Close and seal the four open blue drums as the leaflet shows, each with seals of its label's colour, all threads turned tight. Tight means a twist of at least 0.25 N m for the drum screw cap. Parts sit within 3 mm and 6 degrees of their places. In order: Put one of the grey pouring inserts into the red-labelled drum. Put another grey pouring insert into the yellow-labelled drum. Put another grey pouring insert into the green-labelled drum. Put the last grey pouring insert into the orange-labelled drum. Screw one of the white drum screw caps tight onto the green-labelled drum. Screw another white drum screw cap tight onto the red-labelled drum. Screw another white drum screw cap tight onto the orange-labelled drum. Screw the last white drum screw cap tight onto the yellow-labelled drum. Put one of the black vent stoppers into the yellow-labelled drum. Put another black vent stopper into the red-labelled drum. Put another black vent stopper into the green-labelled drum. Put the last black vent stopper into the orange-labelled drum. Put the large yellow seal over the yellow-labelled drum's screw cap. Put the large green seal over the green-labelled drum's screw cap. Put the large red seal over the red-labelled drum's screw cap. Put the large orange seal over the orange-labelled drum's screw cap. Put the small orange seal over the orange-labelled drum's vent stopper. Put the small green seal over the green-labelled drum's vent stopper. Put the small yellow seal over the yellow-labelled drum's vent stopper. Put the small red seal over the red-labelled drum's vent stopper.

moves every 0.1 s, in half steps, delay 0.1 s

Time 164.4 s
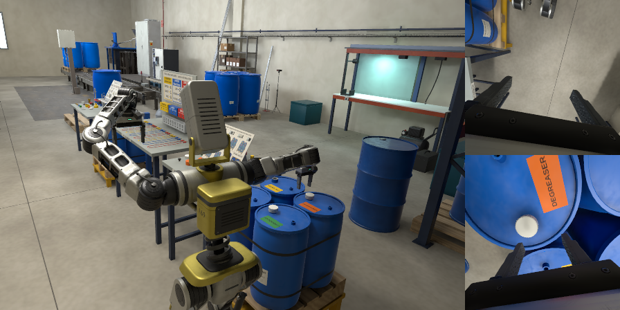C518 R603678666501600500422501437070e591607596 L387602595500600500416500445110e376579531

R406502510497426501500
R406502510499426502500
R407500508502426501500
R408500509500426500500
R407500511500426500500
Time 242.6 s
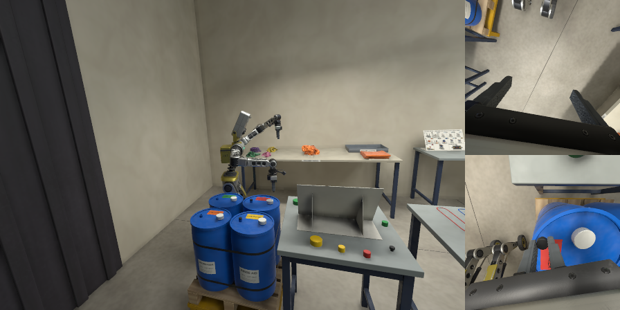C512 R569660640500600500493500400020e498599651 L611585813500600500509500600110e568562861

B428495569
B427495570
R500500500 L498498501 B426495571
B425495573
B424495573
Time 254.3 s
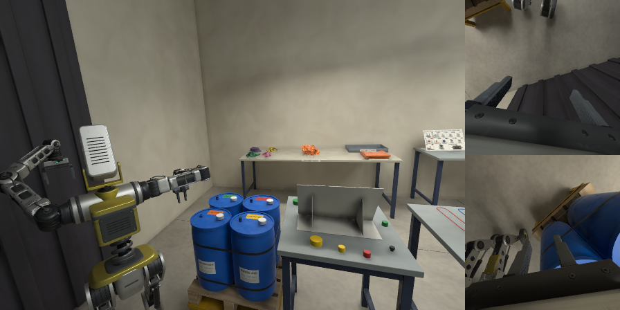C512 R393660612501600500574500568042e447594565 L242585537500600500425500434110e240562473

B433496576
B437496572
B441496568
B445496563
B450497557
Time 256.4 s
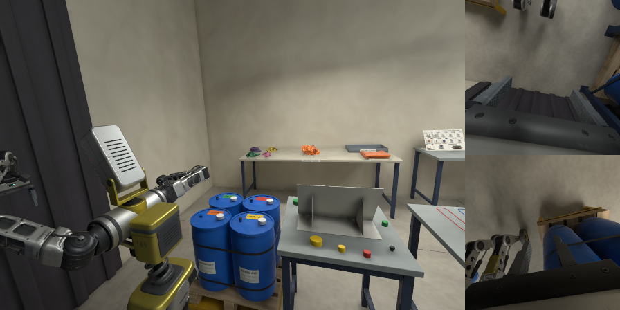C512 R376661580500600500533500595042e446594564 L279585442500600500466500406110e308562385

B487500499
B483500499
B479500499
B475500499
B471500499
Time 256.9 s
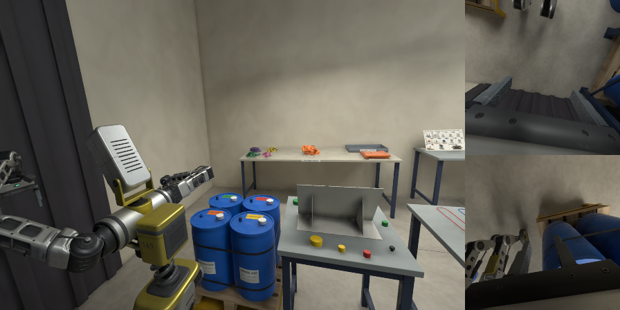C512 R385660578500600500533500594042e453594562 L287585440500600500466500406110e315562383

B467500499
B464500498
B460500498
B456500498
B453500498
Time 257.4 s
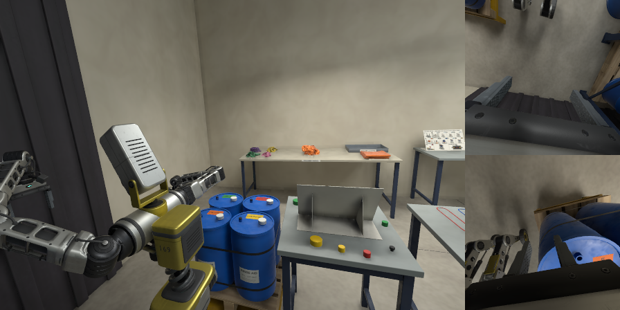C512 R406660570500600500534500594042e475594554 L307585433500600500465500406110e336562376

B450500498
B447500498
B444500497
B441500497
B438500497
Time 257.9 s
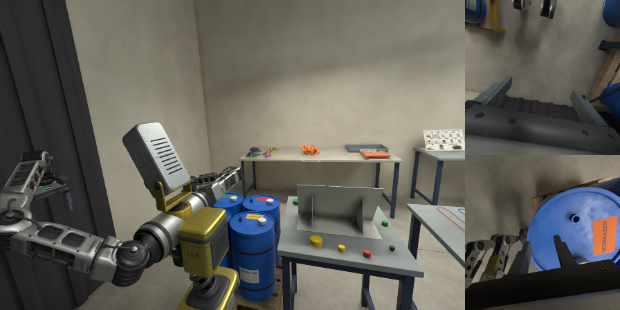C512 R435660560500600500534500594042e504594543 L335585424500600500464500407110e363562366

B436501497
B434501497
B432500497
B430500497
B428500497
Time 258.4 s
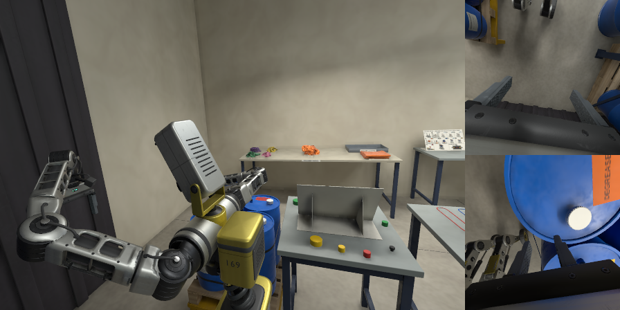C512 R470660547500600500536500593042e539594529 L368585413500600500463500407110e396562354

B427500496
B426500496
B425500496
B424500497
B424501497
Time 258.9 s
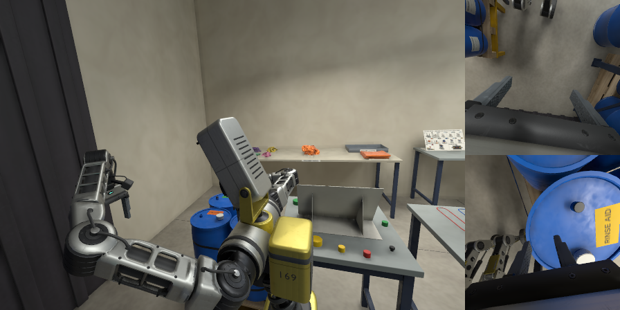C512 R505660534500600500537500593042e570594517 L402585401500600500462500408110e425562344

B424501497
B424500496
B424500496
B424500496
B425500497
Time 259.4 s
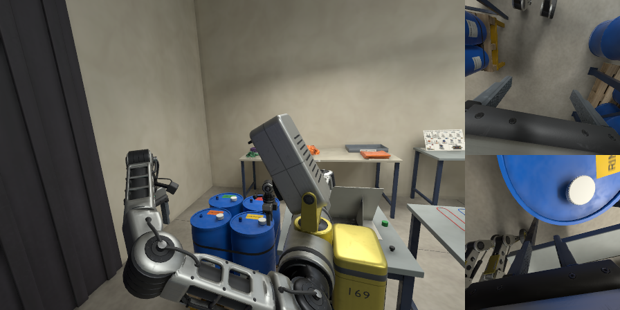C512 R549660517500600500538500592042e617594497 L444585385500600500461500408110e470562326

B426500497
B427500497
B428501496
B429501496
B431500497
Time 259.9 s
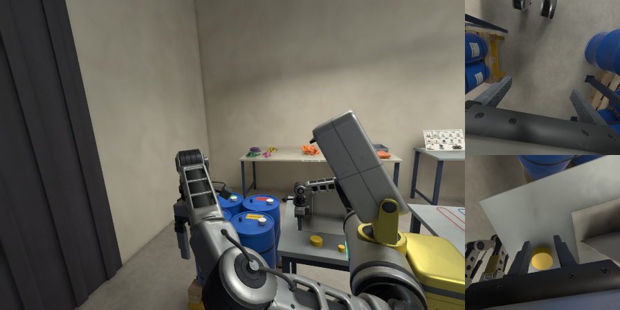C512 R583660503500600500539500592042e648594484 L477585372500600500460500409110e498562314

B434500497
B436500497
B438500497
B441500498
B444500498
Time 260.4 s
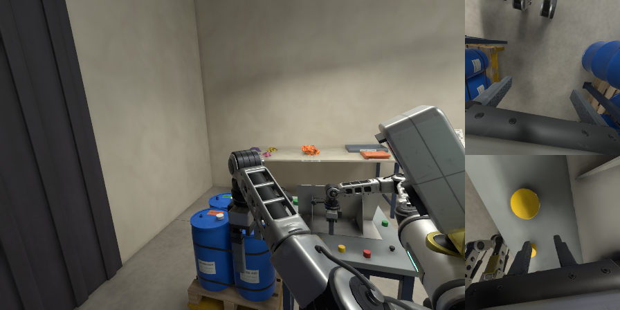C512 R620660487500600500540500592042e688594466 L512585358500600500459500409110e536562298

B446500497
B449500497
B453500498
B456500498
B460500498
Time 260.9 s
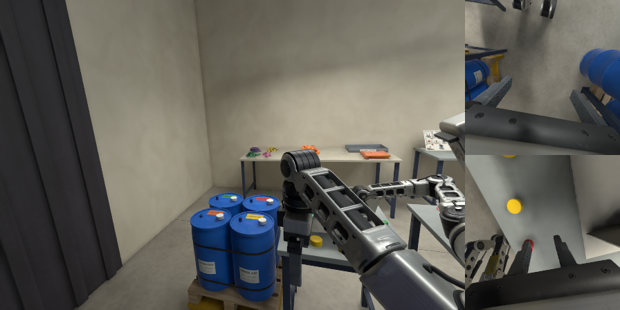C512 R645660476500600500541500591042e713594454 L536585348500600500458500409110e560562288

B463500498
B467500499
B471500499
B475500499
B479500499
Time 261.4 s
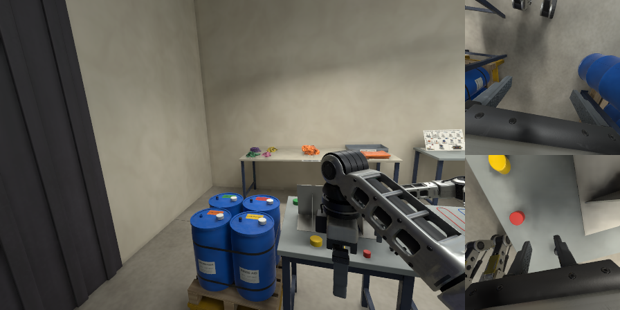C512 R662660469500600500542500591042e729594447 L551585341500600500457500410110e575562281

B483500499
B487500499
B491500499
B495500500
hold
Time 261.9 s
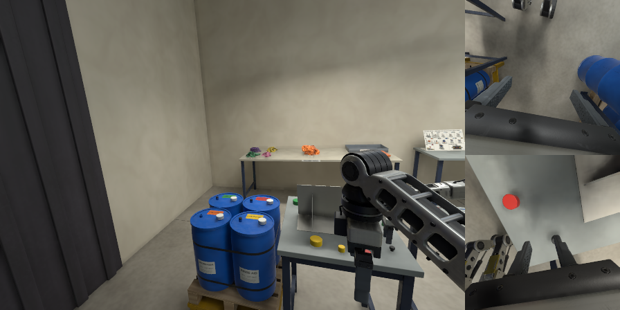C512 R668660466500600500542500591042e735594444 L557585339500600500457500410110e580562279

hold
hold
hold
hold
R524504508
R545514518
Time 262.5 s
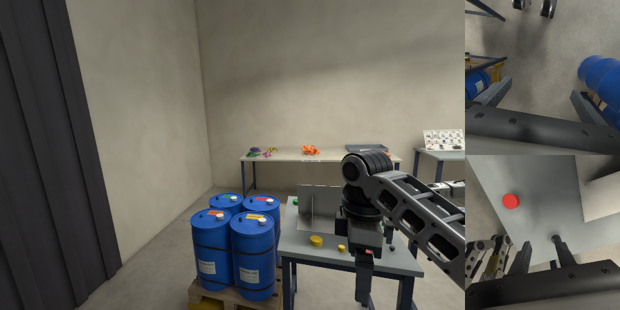C512 R668660467500600500542500591042e736594443 L557585339500600500457500410110e581562279

R547534519
R534550514
R519550506
R507540501
R500526500
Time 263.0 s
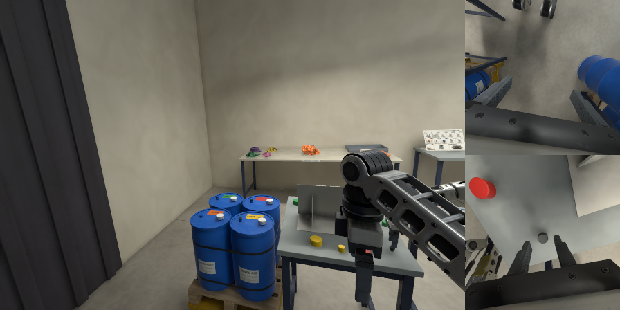C512 R677671470500600500542500591042e739592441 L557585339500600500457500410110e581562279

R498516501
R500508500
hold
R500500500
hold
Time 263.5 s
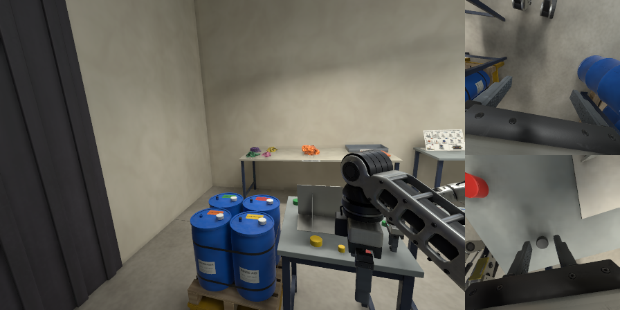C512 R677674470500600500542500591042e738592442 L557585339500600500457500410110e581562279

R500500500498500501466
hold
R500500500500500500500
hold
hold
hold
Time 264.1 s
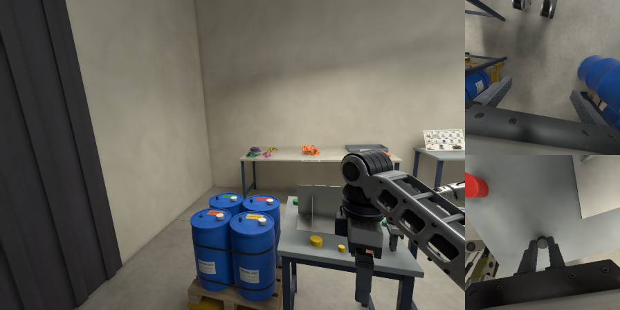C512 R677674470500600500542500591020e738592442 L557585339500600500457500410110e581562279

R500474500
R502448499
R502436499
R502442499e513500489
R500464500e510504493
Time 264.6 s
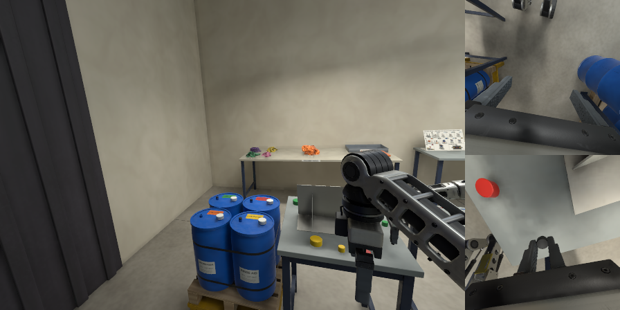C512 R677662470500600500542500591020e741591439 L557585339500600500457500410110e581562279

hold
hold
hold
hold
B503500500
B508500501
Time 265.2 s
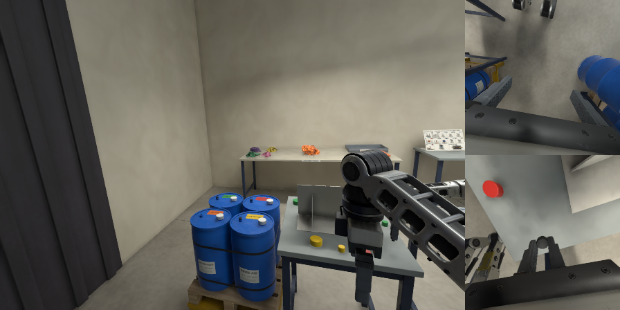C512 R677660470500600500542500591020e741592439 L557585339500600500457500410110e581563279

R500500500 B514500501
B519500502
B524500502
B530500502
B535500503
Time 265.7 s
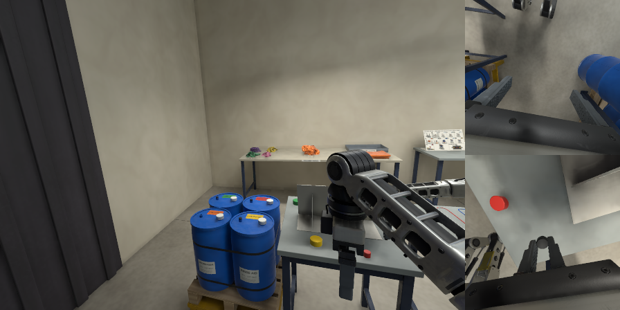C512 R668660474500600500541500591020e730592444 L549585342500600500458500409110e571563283

B540500503
B544500504
B549500504
B553500505
B557501505
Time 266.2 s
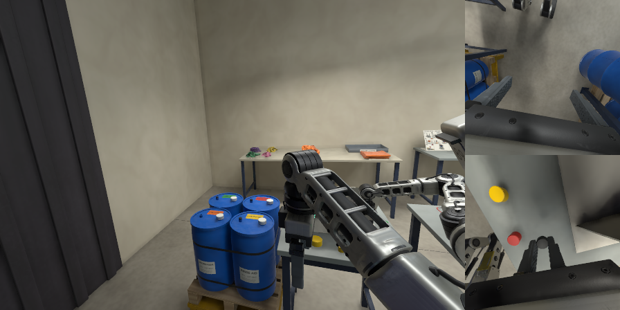C512 R648660482500600500540500592020e712592453 L530585349500600500459500409110e554563290

B560501505
B563500505
B566500505
B569500505
B571500506
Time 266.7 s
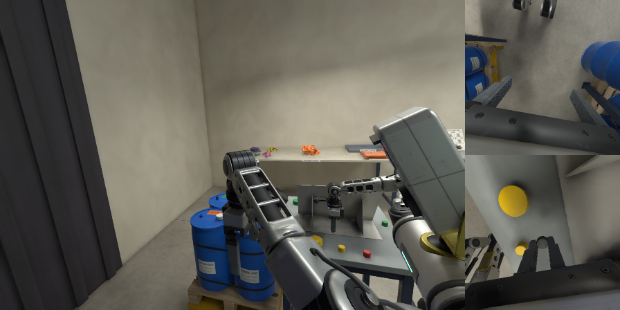C512 R615660496500600500538500592020e679592467 L499585360500600500460500408110e525563302

B572501506
B573501506
B575500506
B575500507
B575501506
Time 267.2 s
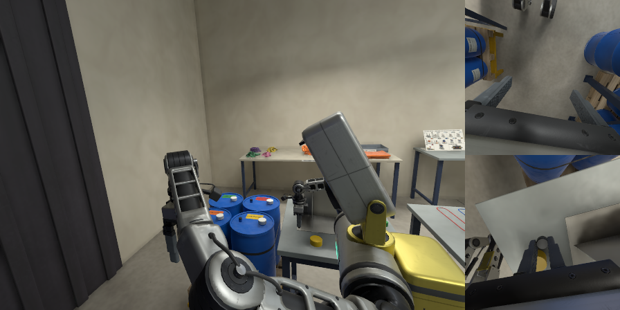C512 R575660510500600500536500593020e641592484 L463585373500600500462500407110e490563315

B574501506
B574500506
B572500506
B570500506
B568501506
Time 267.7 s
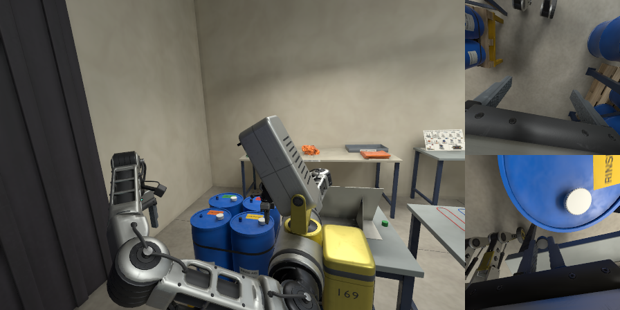C512 R531660526500600500534500594020e593592502 L422585386500600500465500406110e447563329

B566501506
B564500505
B560500505
B556500505
B552500504
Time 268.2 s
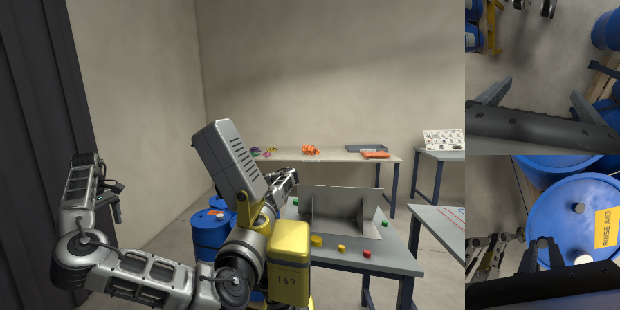C512 R495660538500600500532500595020e559592515 L389585395500600500467500406110e417563339

B549500504
B544500504
B539500503
B534500502
B529500502
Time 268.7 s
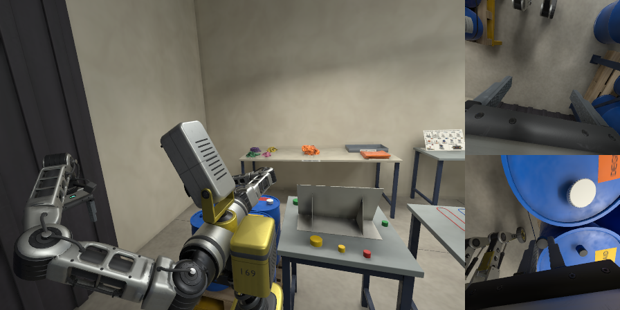C512 R471660545500600500531500595020e536592523 L367585401500600500468500405110e396563345

B524500502
B519500502
B513500501
B507500501
hold
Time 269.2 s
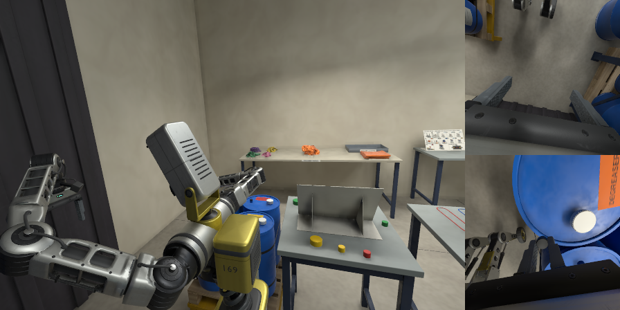C512 R460660549500600500530500595020e527592526 L356585404500600500469500405110e388563347

hold
hold
hold
hold
R482500527
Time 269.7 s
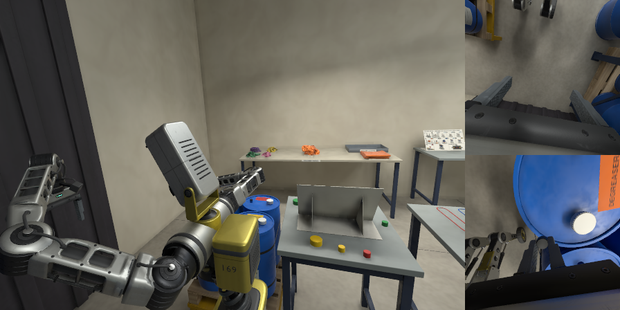C512 R460660549500600500530500595020e527592526 L357585404500600500469500405110e388563347

R463500556
R450502574
R444500581
R442500585
R443500587
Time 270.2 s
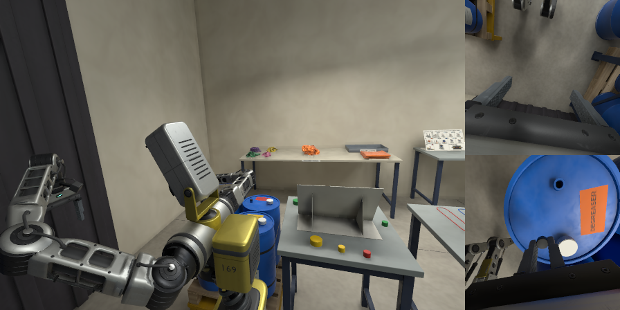C512 R447660568500600499530501595020e510598534 L357585403500600500469500405110e388563347

R446500580503498501500
R455500567
R473498540
hold
hold
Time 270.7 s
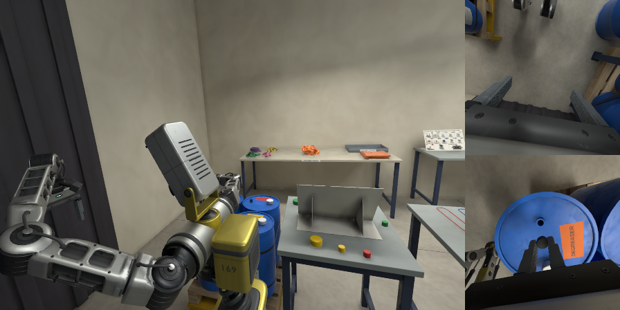C512 R438660581500600500529500596020e495602537 L356585404500600500469500405110e388563347

hold
hold
hold
R482512504
R464524509
R470534508
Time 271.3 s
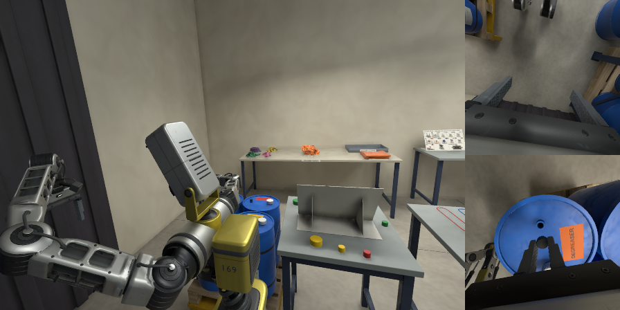C512 R434663582500600500529500596020e491604538 L357585403500600500469500405110e388563347

R488536504
R500530500500500500500
R500524500
R500520500
R500520500
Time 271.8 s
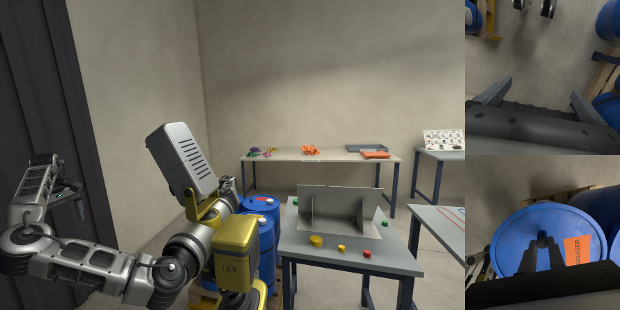C512 R433670583500600500529500596020e488606538 L357585404500600500469500405110e388563347

R500520500
R500520500
R500512500
hold
hold
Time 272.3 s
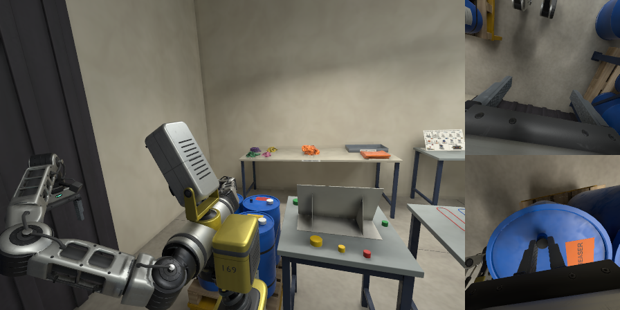C512 R433673583500600500529500596020e488607538 L357585403500600500469500405110e388562347

R500504500
R500500500
R500498500
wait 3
R500498500500500500522
hold
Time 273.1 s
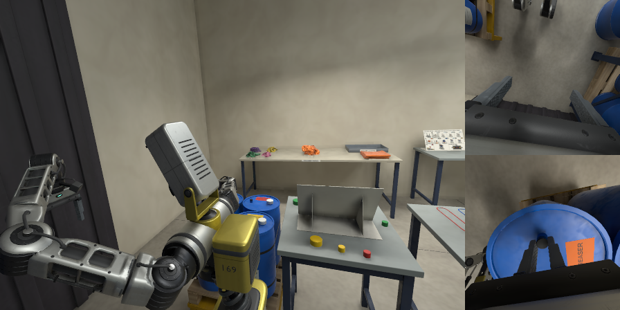C512 R433673583500600500529500596020e488607538 L357585404500600500469500405110e388563347

hold
hold
R502494499
R503464496
R508436489500500500538
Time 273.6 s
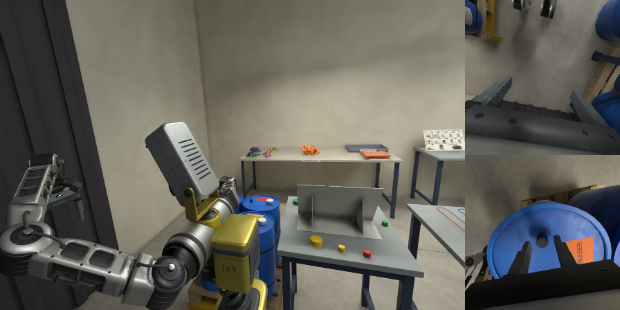C512 R433671583500600500529500596042e488607538 L357585404500600500469500405110e388563347

R530440462
R555462435
R569484419
R573496414
R573502412e594470469
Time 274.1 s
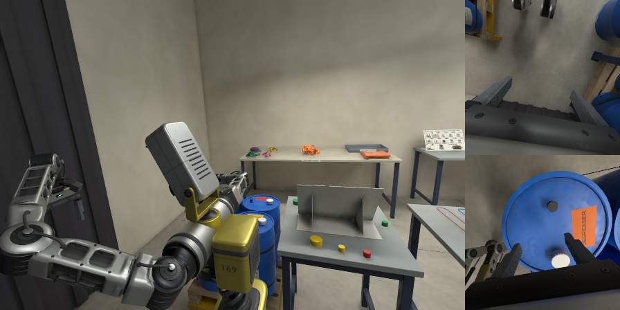C512 R445660568500600501529499596080e506599536 L357585403500600500469500405110e388563347

R574502412e588472461
R573502410
R574502412
R566500418
R556500429
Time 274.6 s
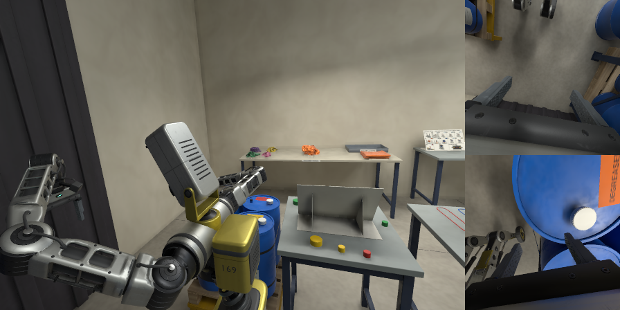C512 R464660545500600501529499596080e529590524 L357585403500600500469500405110e388563347

R535502458
R513502485
hold
hold
B499500500
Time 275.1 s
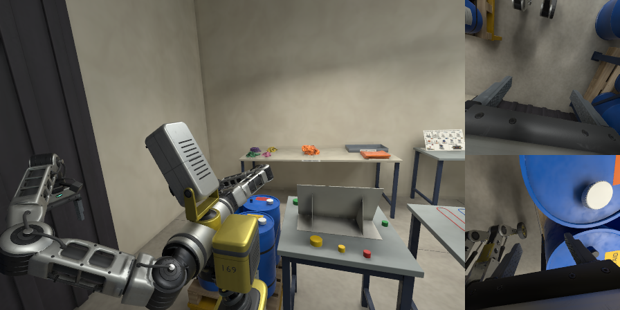C512 R470660538500600500529500596080e536586517 L357585404500600500469500405110e388563347

B495500498
B487500496
B477500493
B467500490
B458501487
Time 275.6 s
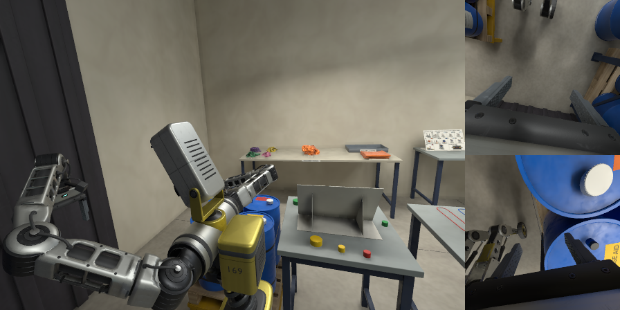C512 R481661535500600500531500595080e547586514 L365585403500600500467500406110e395563346

B450501485
B444501483
B439501481
B435501479
R502500499 B433501479
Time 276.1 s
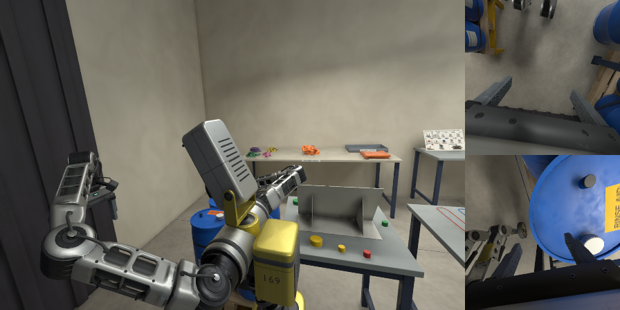C512 R518661524500600500537500593080e583586498 L394585400500600500461500408110e420563342

B431501479
B431502478
L500500500 B432502478
B435501480
B439501481
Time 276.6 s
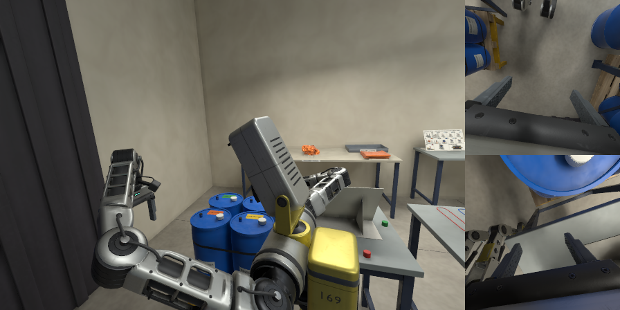C512 R562660508500600500545500589080e624586477 L428585394500600500453500412110e449563334

R498500501 B444501483
B450501485
B458500487
B467500489
B476500492
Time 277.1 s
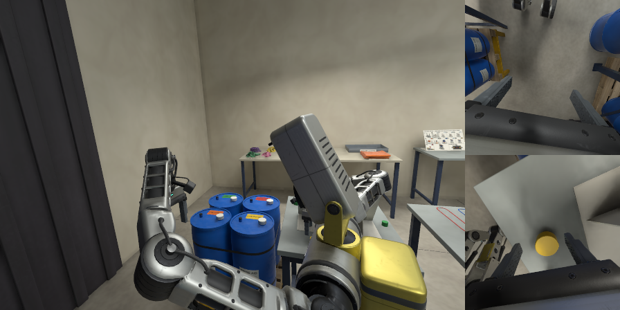C512 R592660495500600500549500587080e652586460 L452584389500600500449500414110e469563327

B485500495
hold
hold
hold
hold
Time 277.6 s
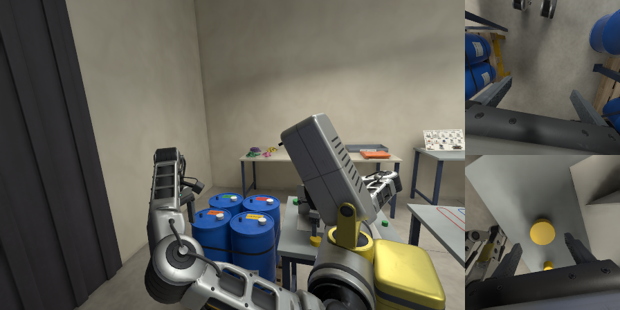C512 R595661493500600500550500586080e656586458 L454585388500600500448500415110e472563326

hold
hold
hold
R500524500
R502548499
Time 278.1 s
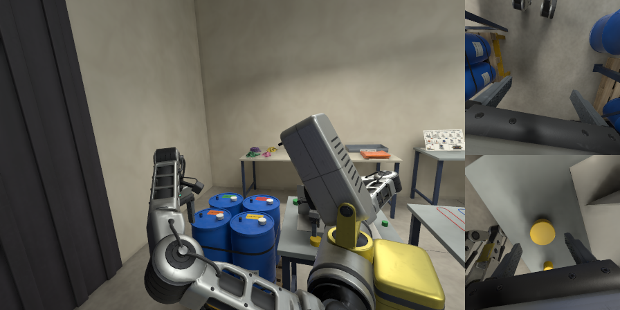C512 R596661493500600500550500586080e656586458 L455585388500600500448500415110e472563326

R502558499
R500556500
R500542500
R500524500
R500510500
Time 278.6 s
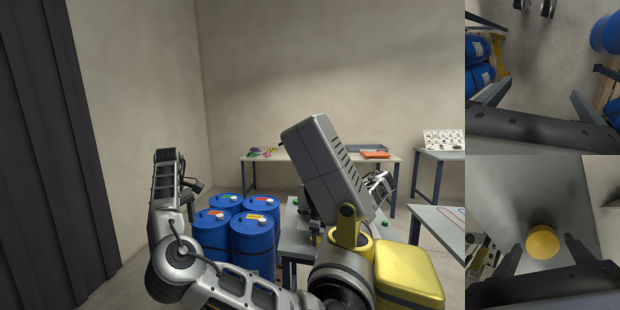C512 R596675492500600500550500586080e653587462 L455585388500600500448500415110e472563326

hold
hold
R499500498500500500464
hold
hold
hold
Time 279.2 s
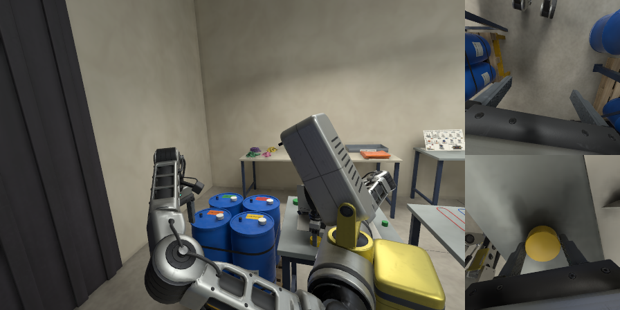C512 R596675492500600500550500586058e653587463 L455585388500600500448500415110e472563326

hold
hold
R500472500
R502444499e514498479
R502430499
R500436500
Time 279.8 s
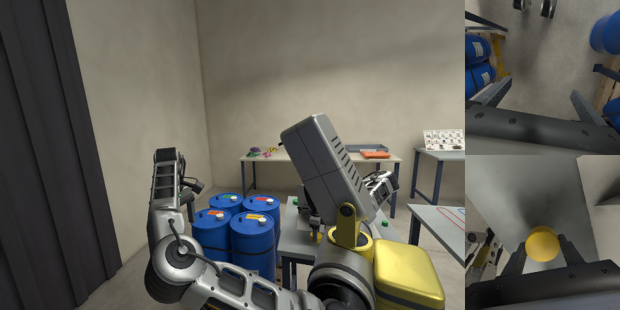C512 R596665492500600500550500586058e655586459 L455585388500600500448500415110e472562326

R500462500
R500486500
hold
hold
B501500500
B506500501
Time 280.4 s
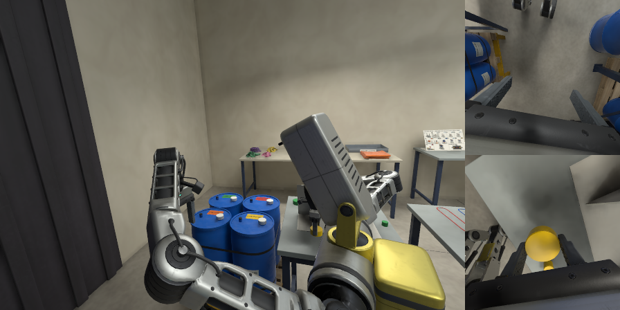C512 R596660492500600500550500586058e656586458 L455585388500600500448500415110e472563326

B516500502
B529500503
B540500503
B549500504
B556500505
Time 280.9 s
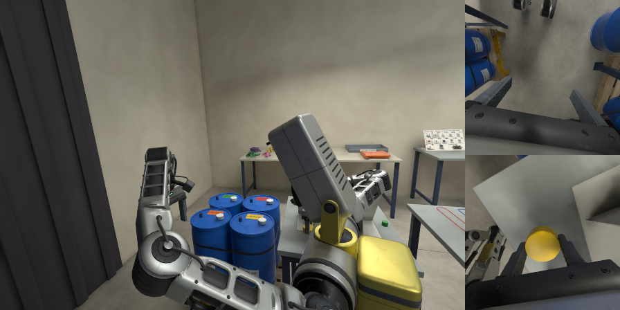C512 R583660499500600500549500587058e641586467 L443585394500600500449500414110e458563334

B562501506
B565501507
B566500507
B565500506
B562500505
